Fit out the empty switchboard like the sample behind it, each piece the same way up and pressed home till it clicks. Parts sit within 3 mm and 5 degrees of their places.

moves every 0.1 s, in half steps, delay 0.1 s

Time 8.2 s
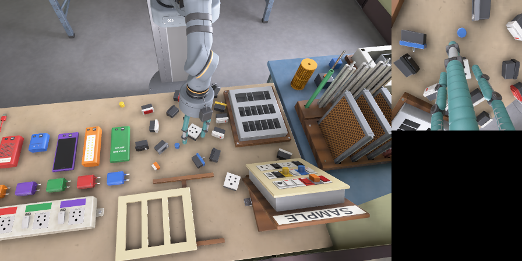C560 R495684356491598485401491506066e498582419

R500502500500500500500
R500502500
hold
hold
hold
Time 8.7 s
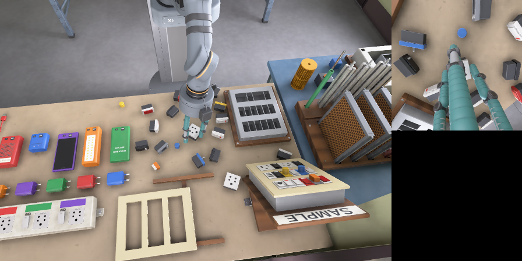C560 R495684356491598485401491506052e498582418

hold
R500486500
R503470503
R525464516500510500500
R550468533502522500500
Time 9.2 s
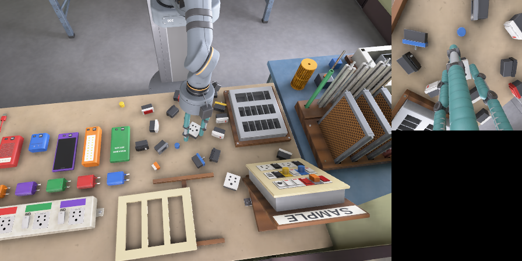C560 R496679358491598485401492509052e499580421

R580470553502532500500
R597472565502540500500
R606472572502544500500
R606474572502544500500
R606478570500546500500
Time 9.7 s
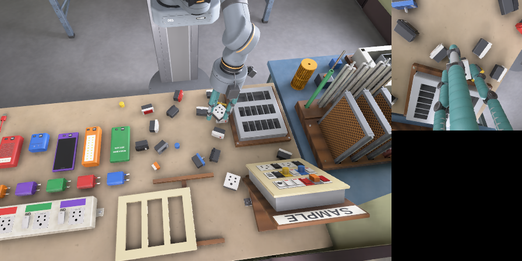C560 R522672375486599491411492544052e517575433

R608480572500546500500
R609484575500546502500
R606488572500546502500
R586494559500538502500
R566498543500528500500
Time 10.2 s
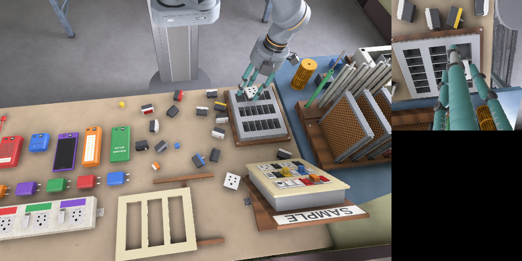C560 R550668393482598496436491576052e534576443

R534500523500514500500
hold
R500500500500500498500
hold
hold
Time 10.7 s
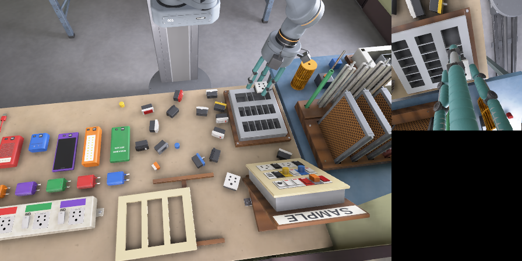C560 R555668396482598497441491580052e537577444

R500504498
R500508498
R500514498502500499500
R500518500
R500514500
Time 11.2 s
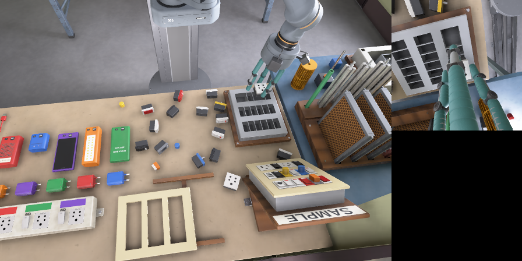C560 R555671396482598498441491580052e537578443

R500504500498500500500
hold
hold
R500502500
R500504500
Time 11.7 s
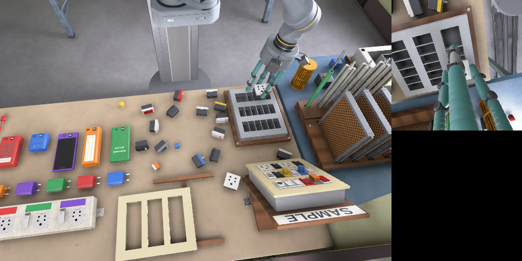C560 R555671396483598498441492580052e537578443

R500506500500500502500
R500508500
R502510500
R502510500
R500510500
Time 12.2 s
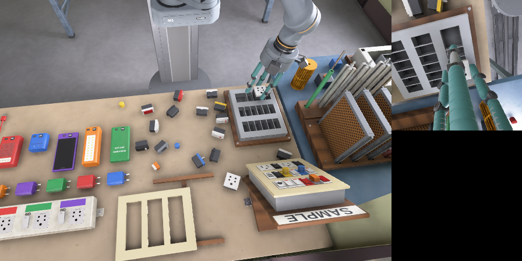C560 R555674396482598497441491580052e538579443

R500512500
R500512500e505506503
R500510500e505506505
hold
R500502500
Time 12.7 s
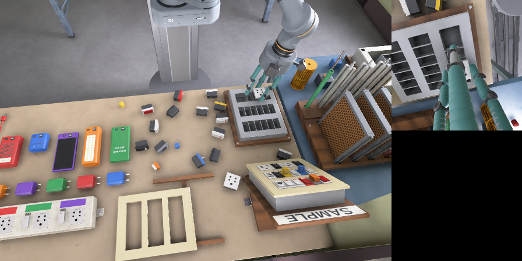C560 R555676396482598497441491580052e539580443

hold
hold
R500500500500502500510
R500502500500502500507
hold
hold
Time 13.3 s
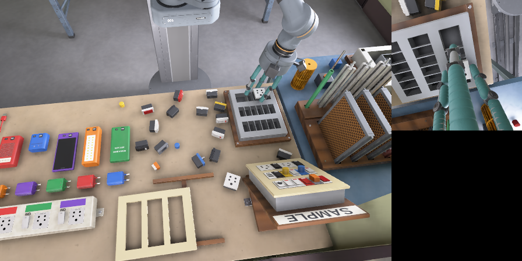C560 R555677396482598498442491581059e539581443

hold
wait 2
R500486500
R494472500500498500507
R471476501502490499500
R441490504504482499500
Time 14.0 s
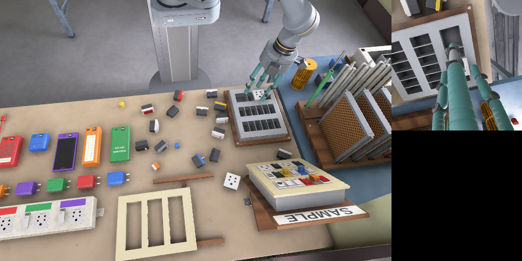C560 R554673396482598497440491580062e537578444

R410496505507474498500
R389498506509468498500
R377500506509464498500
R377506506509464498500
R379510507509464498500
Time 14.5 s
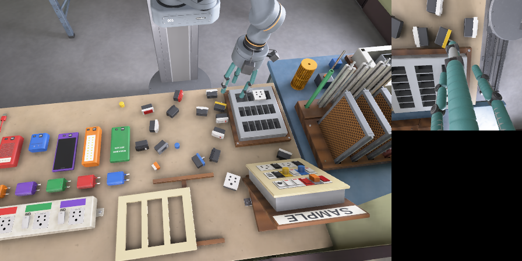C560 R527672398485599499420489559066e519568446

R379514507511464499500
R379516507509464498500
R383518508509466498500
R403518507507472498500
R429518503504480499500
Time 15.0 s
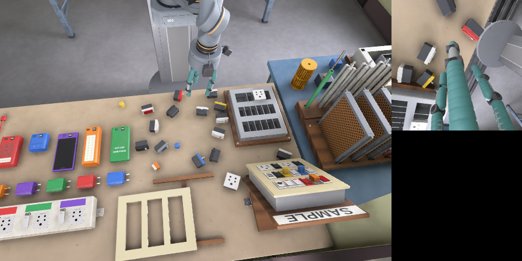C560 R494677400488599502405488529066e500565443

R463510501502488500500
R487504501
hold
R502500500
R502502500
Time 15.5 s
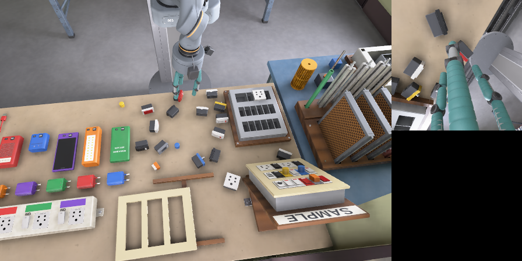C560 R487679400488599502403488522066e498565442

R502514500
R501528502502498500500
R501536502
R502536500
R502524500
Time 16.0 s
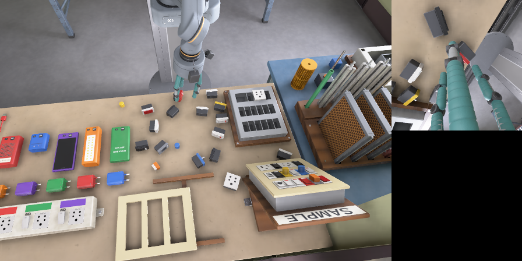C560 R488685401488599503403487521066e498568437

R500512502500500500477
R500504500
R500502500
R500502500
hold
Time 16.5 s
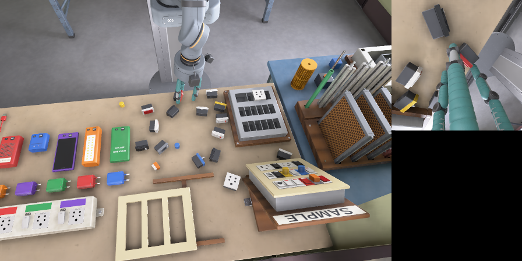C560 R488688401488599503403487521053e498569436

hold
hold
hold
hold
hold
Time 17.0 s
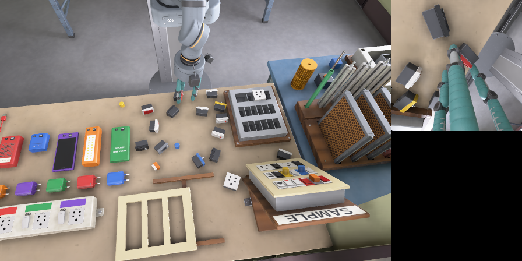C560 R488688401488599503403487521052e498569436

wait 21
R500484500
R504468499499500498500
R523462489501496486500
R549466477505494472500
R576468459507492456500
